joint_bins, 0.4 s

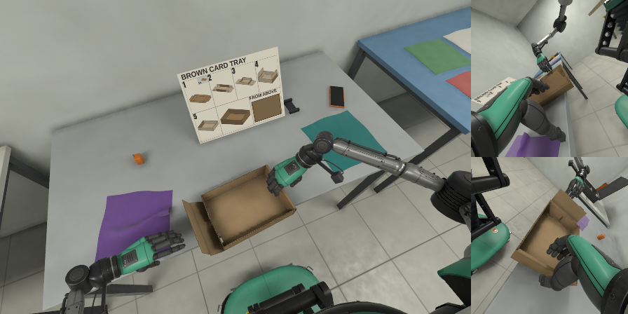R joints 52 49 -62 97 95 -67 -60, 431 -126 885, 0 -1 -100, -8 100 -1, 49, tips 14 15 124, 21 79 125, 4 79 125, -12 79 122, -27 81 109. L joints 0 62 -12 86 134 -77 -102, 367 300 877, 6 -53 -85, -10 84 -53, 96, tips 15 12 123, 21 -104 125, 4 -106 126, -12 -107 122, -28 -103 103. Torso joints 313. Base. Camera 201 111 1601, 49 -15 -86, -34 -94 -4

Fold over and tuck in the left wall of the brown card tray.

126 124 127 121 127 129 123 107 129 132 128 128 124 128 128 124 128 128 124 128 128 125 128 128 128 128 128 128 128 128 255 128 128 128 128 128 128 128 128 128 128 128 128 128 128 128 128 128 128 128
